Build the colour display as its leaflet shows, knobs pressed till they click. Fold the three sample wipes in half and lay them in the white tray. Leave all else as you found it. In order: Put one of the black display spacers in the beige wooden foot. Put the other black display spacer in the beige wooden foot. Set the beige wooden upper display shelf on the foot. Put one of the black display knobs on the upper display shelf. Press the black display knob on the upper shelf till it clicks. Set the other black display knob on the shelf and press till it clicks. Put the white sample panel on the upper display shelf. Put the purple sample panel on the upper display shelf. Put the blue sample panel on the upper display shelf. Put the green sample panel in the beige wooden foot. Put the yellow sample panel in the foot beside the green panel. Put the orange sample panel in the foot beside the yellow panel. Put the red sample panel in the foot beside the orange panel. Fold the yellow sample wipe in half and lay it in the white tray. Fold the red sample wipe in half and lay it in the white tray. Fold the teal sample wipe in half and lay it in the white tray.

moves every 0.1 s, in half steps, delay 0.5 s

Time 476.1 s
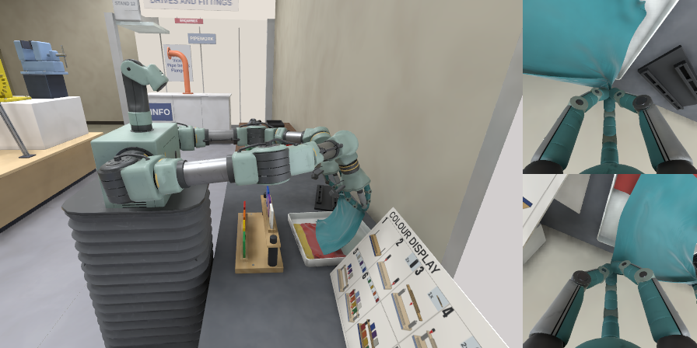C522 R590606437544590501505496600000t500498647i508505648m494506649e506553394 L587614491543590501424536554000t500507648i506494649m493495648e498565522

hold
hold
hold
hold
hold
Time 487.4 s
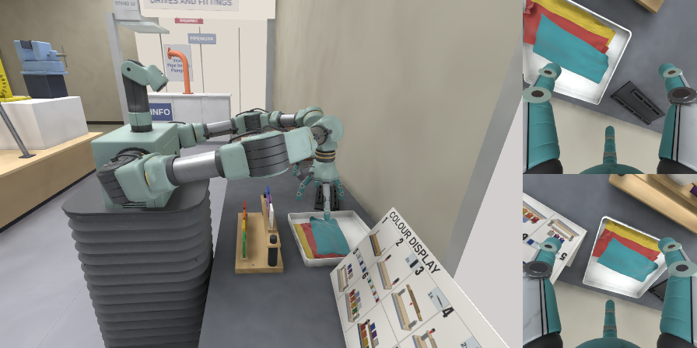C522 R552598431504600501506499600142t500418646i571541646m429541647e501540377 L557598494508600500416507553142t500582646i571459646m429459646e493550533

R449480456 L438480532500500504500
R449482456 L437482534
R447482456 L437482534
R447482456 L437480534
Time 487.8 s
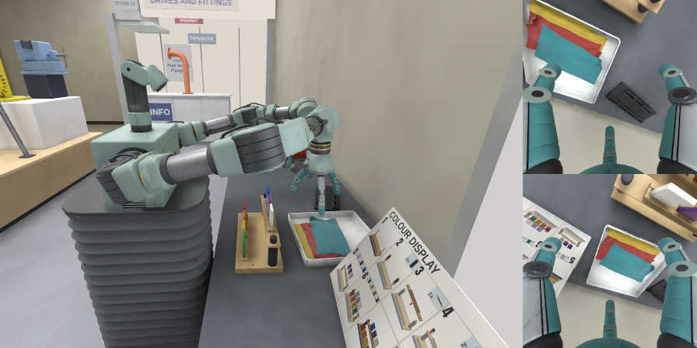C522 R546592427504600501506499600142t500418646i571541646m429541647e498537371 L550593498506600500416505553142t500582646i571459646m429459646e490547539

R447482456500500502500 L438480532500500502500
R449482456 L438480532500500504500
R449482456 L437482534
R449482456 L437482534
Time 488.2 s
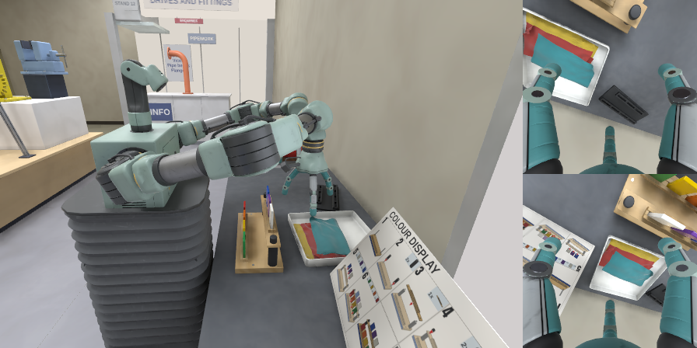C522 R538589420502600500506499600142t500418646i571541646m429541647e494535362 L541589503505600500415504553142t500582646i571459646m429459646e486545548

R449482456500500502500 L437480534502500504500
R449482456 L436480531
R447484456 L438480532
R447482456500500502500 L438482532500500502500
